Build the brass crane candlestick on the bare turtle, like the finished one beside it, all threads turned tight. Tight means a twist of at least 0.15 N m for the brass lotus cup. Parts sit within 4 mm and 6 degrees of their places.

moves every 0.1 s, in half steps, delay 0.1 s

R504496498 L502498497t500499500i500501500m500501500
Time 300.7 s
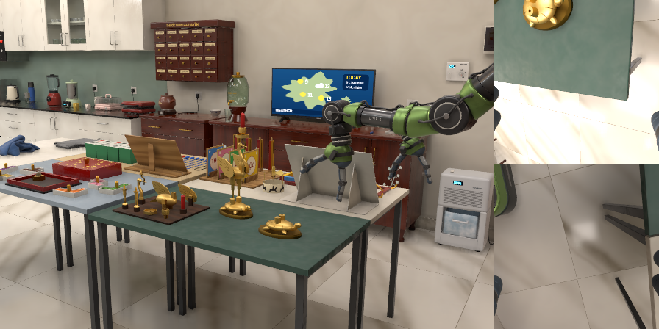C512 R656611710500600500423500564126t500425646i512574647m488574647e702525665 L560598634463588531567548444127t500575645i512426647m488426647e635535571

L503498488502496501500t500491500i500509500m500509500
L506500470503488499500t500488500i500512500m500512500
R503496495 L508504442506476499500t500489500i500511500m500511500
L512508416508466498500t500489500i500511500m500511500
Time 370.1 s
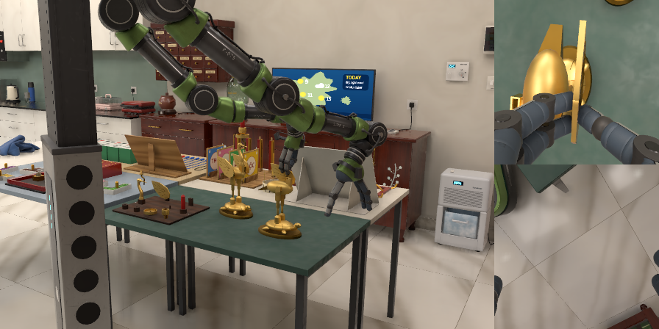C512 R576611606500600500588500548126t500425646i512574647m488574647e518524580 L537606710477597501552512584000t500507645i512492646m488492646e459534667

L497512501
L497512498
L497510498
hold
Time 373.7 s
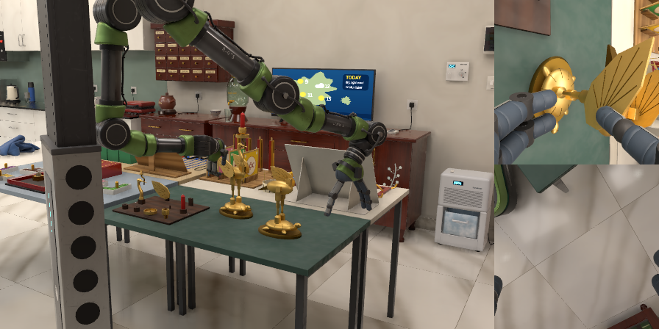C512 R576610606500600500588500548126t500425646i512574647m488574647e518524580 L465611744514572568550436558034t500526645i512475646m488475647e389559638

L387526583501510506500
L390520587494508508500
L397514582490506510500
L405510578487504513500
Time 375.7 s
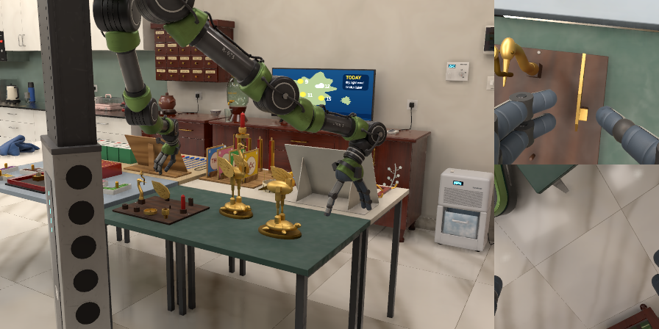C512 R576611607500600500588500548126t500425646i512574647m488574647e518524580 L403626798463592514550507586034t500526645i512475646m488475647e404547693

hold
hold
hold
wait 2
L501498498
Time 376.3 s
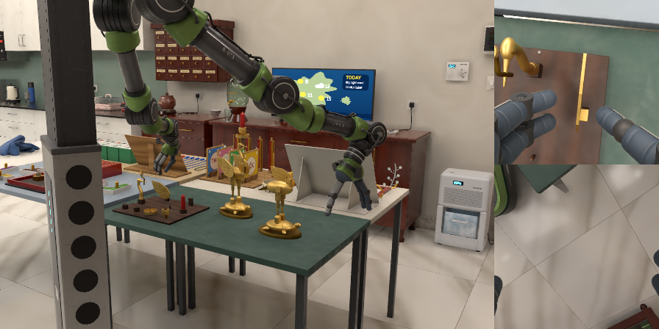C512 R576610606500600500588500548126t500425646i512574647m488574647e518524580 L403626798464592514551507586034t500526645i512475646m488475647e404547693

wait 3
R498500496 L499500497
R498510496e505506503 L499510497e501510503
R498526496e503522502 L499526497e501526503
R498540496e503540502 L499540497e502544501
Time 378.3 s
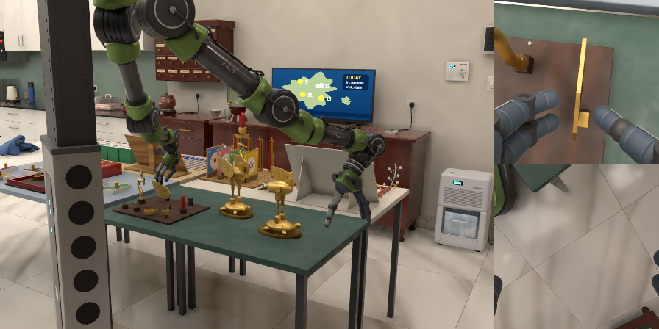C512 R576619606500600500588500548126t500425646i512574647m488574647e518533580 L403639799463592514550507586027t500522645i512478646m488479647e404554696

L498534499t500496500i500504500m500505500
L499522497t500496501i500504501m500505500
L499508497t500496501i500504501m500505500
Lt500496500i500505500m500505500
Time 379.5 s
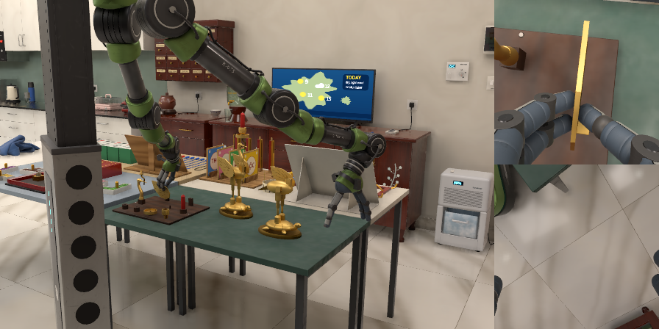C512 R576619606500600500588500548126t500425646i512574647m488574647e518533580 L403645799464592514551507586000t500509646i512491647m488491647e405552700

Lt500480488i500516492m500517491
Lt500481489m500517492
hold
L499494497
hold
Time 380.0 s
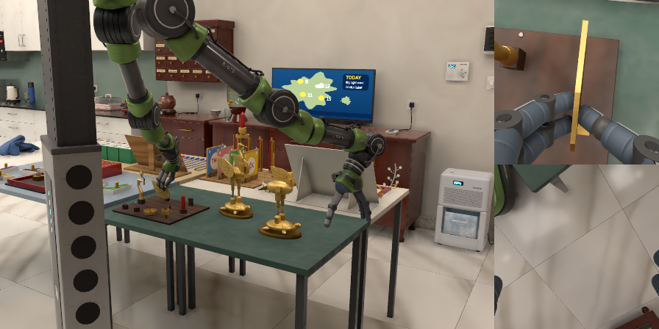C512 R576619606500600500588500548126t500425646i512574647m488574647e518533580 L403645799463592514551507586000t500507645i512492646m488492647e405552700

L499494497
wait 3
L499478497
L501460496
L504438491504502498500
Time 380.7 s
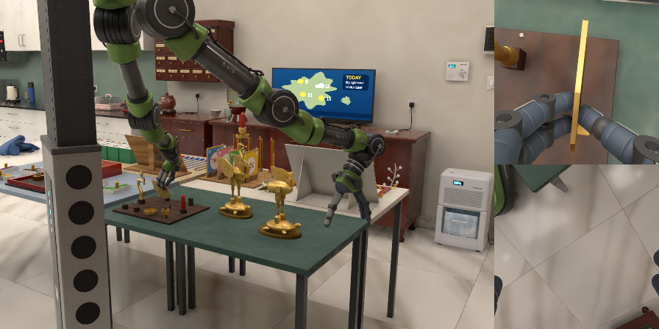C512 R576619607500600500588500548126t500425646i512574647m488574647e518533580 L403644799464592514551507586000t500507645i512492646m488492647e404553697

L512426482509504494500
L527428465516510487500
L542438449524516483500
L553456437530522477500
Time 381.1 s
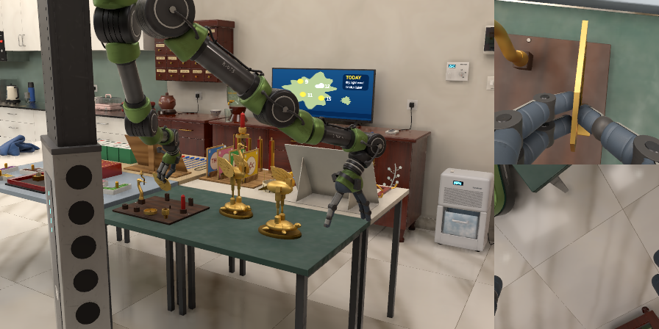C512 R576619606500600500588500548126t500425646i512574647m488574647e518533580 L406633796468593520553500584000t500507644i512492646m488492647e403561683

L559468431533522477500
L564478428536522476500
L569484424537518477500
L578486418537516477500
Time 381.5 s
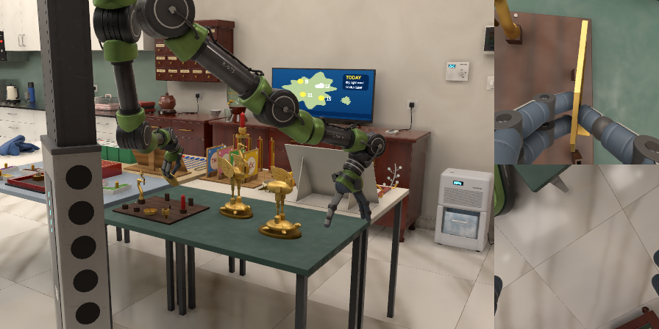C512 R576619606500600500588500548126t500425646i512574647m488574647e518532580 L416628785485590540562477575000t500507644i512492646m488492646e401567662

L586486414539514478500
L588484410538510480500
L590484411535508481500
L591482410531504483500
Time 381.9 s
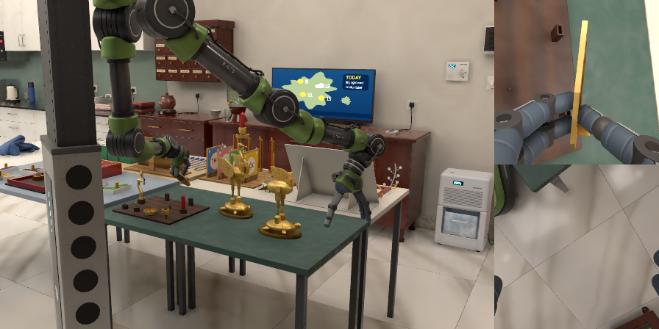C512 R576619606500600500588500548126t500425646i512574647m488574647e518532580 L431626771499580560563454563000t500507644i512492646m488492647e397569644

L595480408529500486500
L595478408524496490500
L592476413517494492500
L588476415511492495500
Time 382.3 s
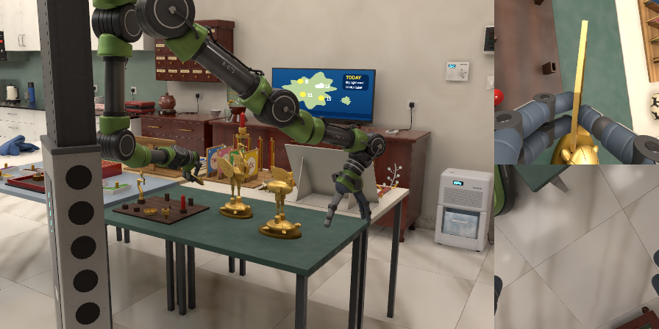C512 R576619606500600500588500548126t500425646i512574647m488574647e518532580 L447622756505569572559440554000t500507644i512492646m488492647e391568635

L591474414506490499500t500482490i500516492m500518491
L596472410501488503500
L601466409495486504500
L604462409488486506500
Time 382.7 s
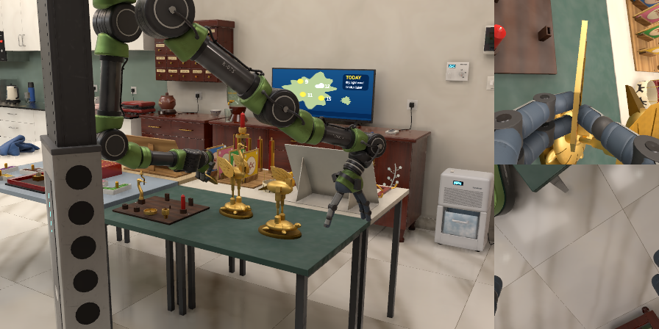C512 R576619606500600500588500548126t500425646i512574647m488574647e518532581 L462618742501567574555438555000t500507644i512492646m488492646e388568639

L604458409483486508500
L604454412478486511500
L606450413475486512500
L607446415471486514500
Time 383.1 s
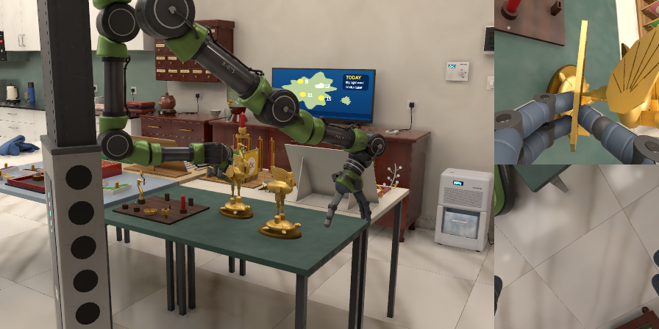C512 R576619606500600500588500548126t500425646i512574647m488574647e518532581 L481610725490574566553448567000t500507644i512492646m488492646e397569646

L607444415467488513500
L607442418463490516500
L606444420460490516500
L606444423459492518500
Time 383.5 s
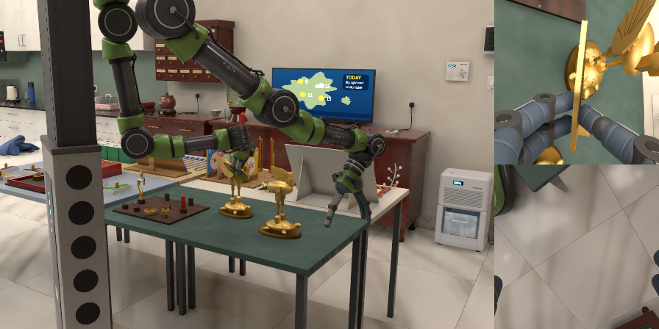C512 R576619606500600500588500548126t500425646i512574647m488574647e518533580 L498602710479584550553467578000t500507644i512492646m488492646e416567650

L607450425458492519500
L608460428456494518500
L606480434457496517500
L596500442460498516500
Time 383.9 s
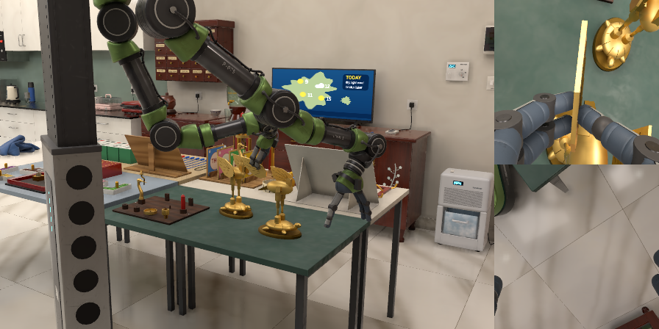C512 R576619606500600500588500548126t500425646i512574647m488574647e518533580 L514596699468590530552490585000t500507644i512492646m488493646e440558653

L571520457470498511500
L544528472481498506500
L518522488491498503500
L505510496
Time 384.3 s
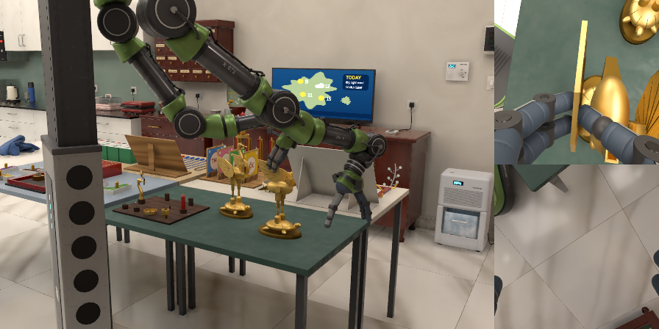C512 R576619606500600500588500548126t500425646i512574647m488574647e518533580 L526600691461591515551508586000t500507644i512492646m488493646e452551654

hold
hold
hold
Lt500483491
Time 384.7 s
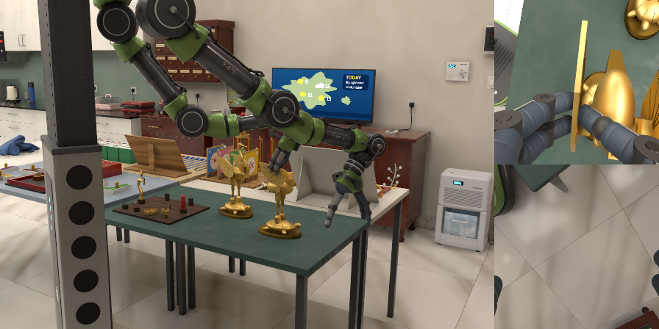C512 R576619606500600500588500548126t500425646i512574647m488574647e518533580 L526600691461591514551509586000t500508645i512492646m488493646e453551655

hold
L497500501
L496500502
hold
L496500502
hold
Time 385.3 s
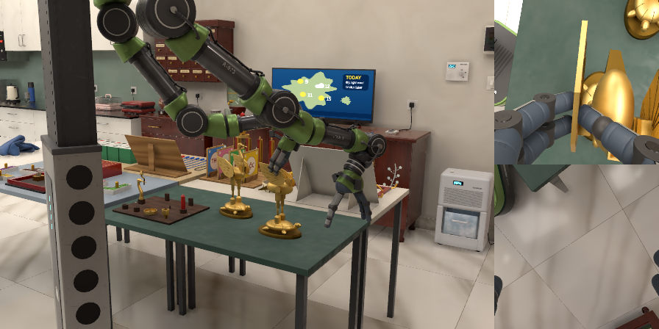C512 R576619606500600500588500548126t500425646i512574647m488574647e518533580 L526601691461591514551509586000t500508645i512492646m488493646e453551655

hold
L497500501
L497504501497502501500
L496508502496502502500
L496510502
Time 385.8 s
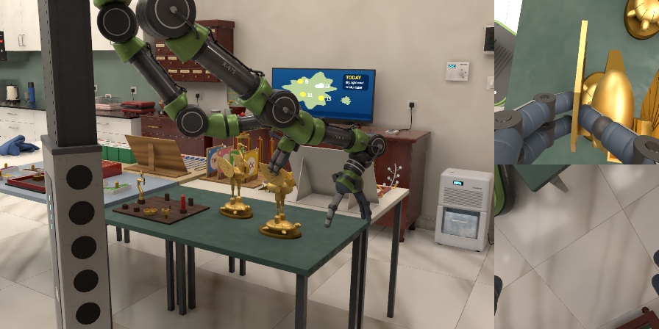C512 R576619606500600500588500548126t500425646i512574647m488574647e518533580 L526601692461591514551509585000t500508645i512492646m488493646e453551655

L497508501
L496508499
L497508498
L496510499
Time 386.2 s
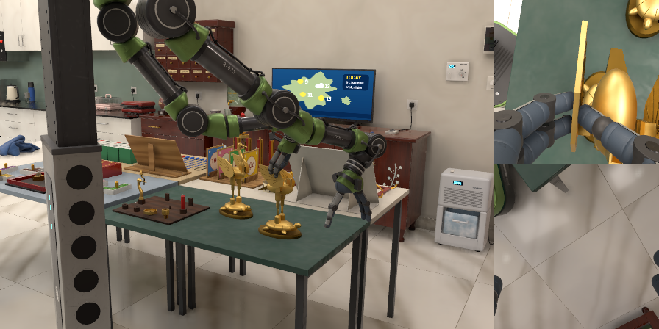C512 R576619606500600500588500548126t500425646i512574647m488574647e518533580 L525603692460591513551511585000t500508645i512492646m488493646e453551655

L498510499
L497510501
L497510501
L497512501
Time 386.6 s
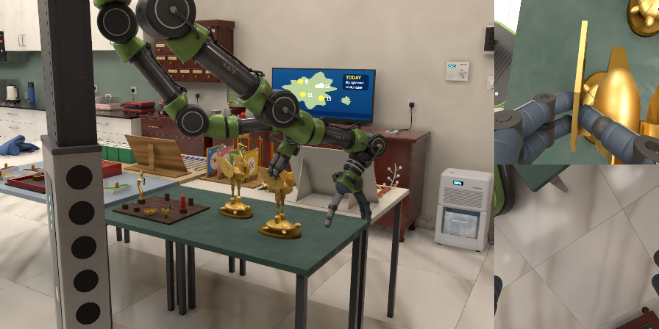C512 R576619606500600500588500548126t500425646i512574647m488574647e518533580 L525606692460591513551511585000t500508645i512492646m488493646e453551655

L497512501
L498512499
L498512499
hold
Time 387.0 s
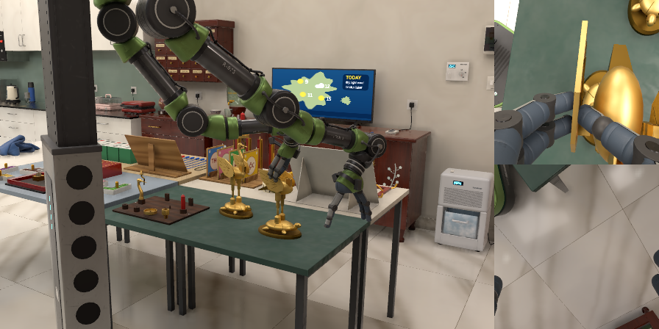C512 R576619606500600500588500548126t500425646i512574647m488574647e518533580 L525608692460591513551511585000t500508645i512492646m488493646e453550655

hold
L497498501
hold
hold
hold
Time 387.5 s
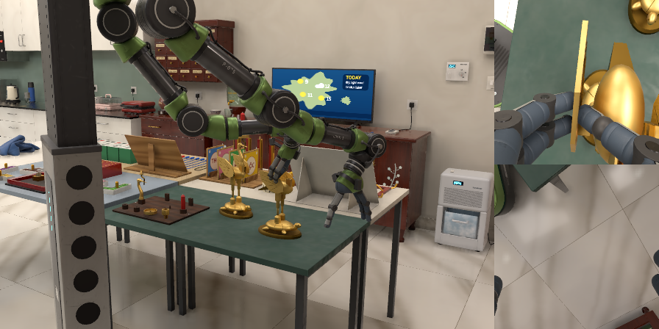C512 R576619606500600500588500548126t500425646i512574647m488574647e518533580 L526608692460591513551511585000t500508645i512492646m488493646e453550655

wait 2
Lt500487494i500513494m500514494
Lt500496498i500504498m500505498
L497496501t500501500i500499500m500499500
L497494501t500502500i500498500m500498500
L497478501t500503500i500497500m500497500
L494458501t500504500i500496500m500496500
L483440508506500495500t500512500i500488500m500488500
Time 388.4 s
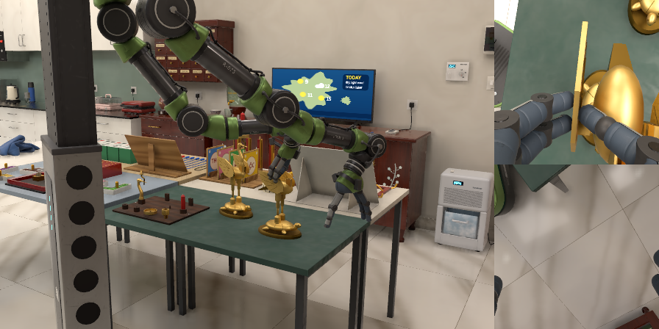C512 R576619606500600500588500548126t500425646i512574647m488574647e518533580 L525607692460591513551511585005t500511645i512489646m488490647e453550655

L464438517511500491500t500519500i500481500m500481500
L437464532521502483500t500525500i500475500m500476500
L412498544530502477500t500527500i500473500m500473500
L395534554535502473500i500481500
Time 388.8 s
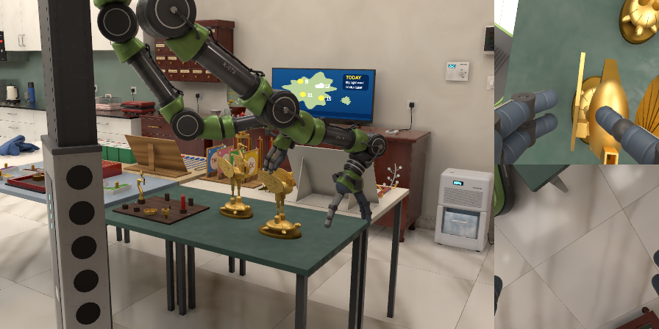C512 R576619606500600500588500548126t500425646i512574647m488574647e518533580 L518599696468592522552498585057t500538645i512464647m488465647e441558654

L387554558538502473500
L385564562537504474500
L384568559535506473500
L385568562533508474500
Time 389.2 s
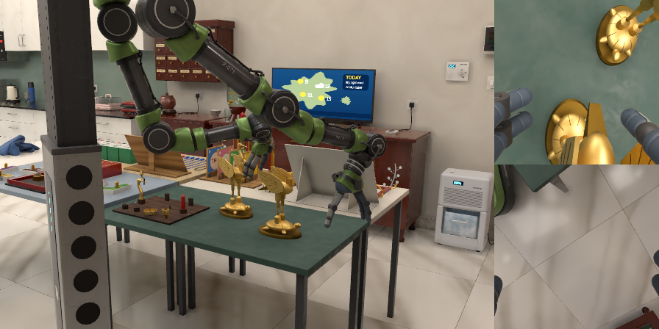C512 R576619606500600500588500548126t500425646i512574647m488574647e518533580 L500608707483590541551472581078t500548645i512453647m488454647e416567650

L385568562530508474500
L384566563527510478500
L382564562523510477500
L382562562519512479500
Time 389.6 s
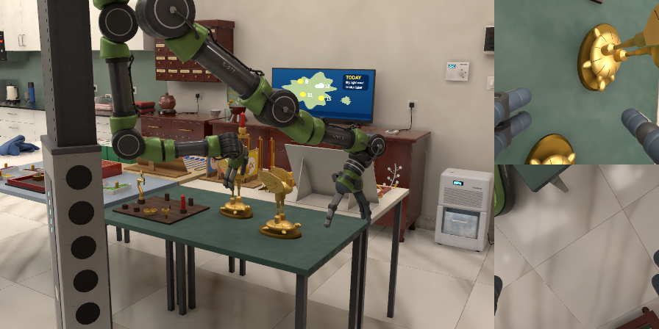C512 R576619606500600500588500548126t500425646i512574647m488574647e518532580 L482619719498583555550453573078t500548645i512453647m488453647e394569645

L380560561514512480500
L380556561510514482500
L380552558505514486500
L391542549498512489500
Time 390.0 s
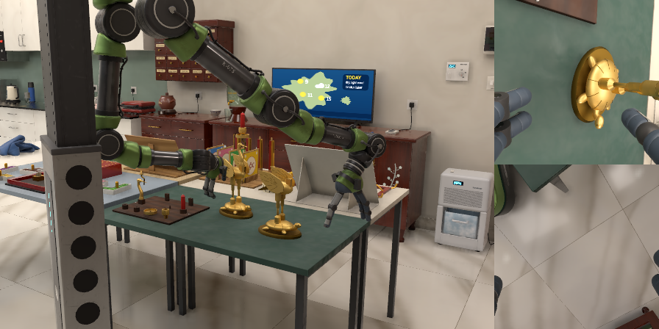C512 R576619606500600500588500548126t500425646i512574647m488574647e518532580 L463629730511579560549443566078t500548645i512453647m488453647e383567634

L408532539496510492500
L420522532493508493500
L412520532489506495500
L393520536482506498500
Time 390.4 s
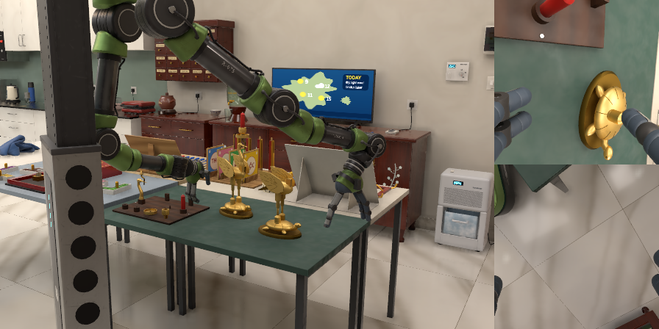C512 R576619606500600500588500548126t500425646i512574647m488574647e518532580 L448634736518581555550444566078t500548645i512453647m488453647e385566627

L376516536473506501500
L363514534465506505500
L361514529457504509500
L367514525455500513500
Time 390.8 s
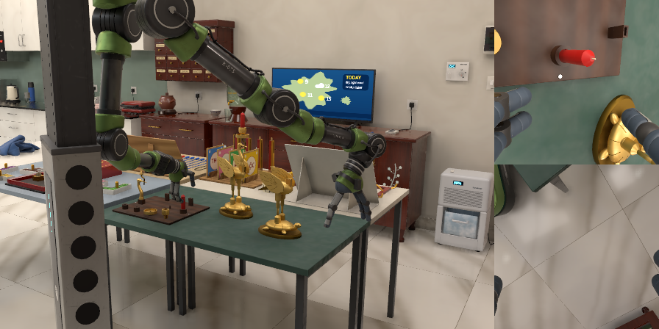C512 R576619606500600500588500548126t500425646i512574647m488574647e518532581 L428637742518590540554457572078t500548645i512453647m488453647e395566626

L378512523454498517500
L389514521455496520500
L399522520455494520500
L407532519458494519500
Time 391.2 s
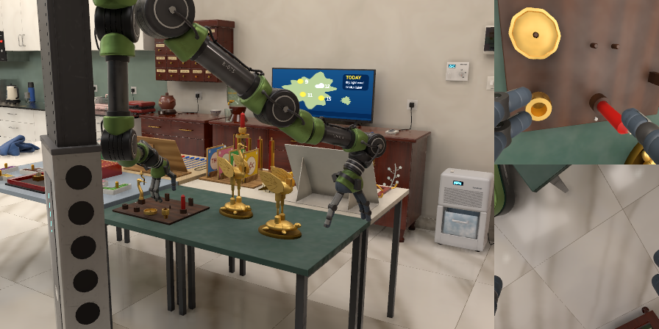C512 R576619606500600500588500548126t500425646i512574647m488574647e518532580 L408640746509598516555482581078t500548645i512453647m488453647e398568638

L424542516464494517500
L446548511474496514500
L469542506484498509500
hold
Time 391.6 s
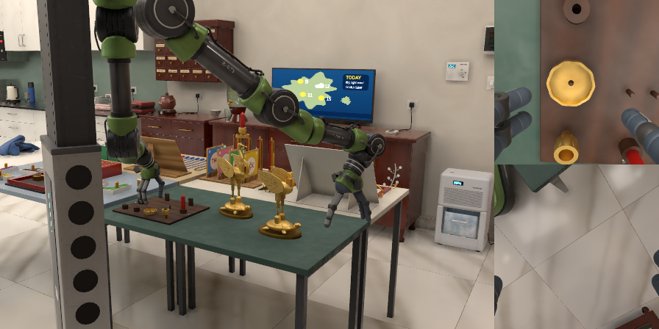C512 R576619606500600500588500548126t500425646i512574647m488574647e518532580 L398646748501600500554500584078t500548645i512453647m488453647e397569651

hold
L498500499
L498498499500500500500
hold
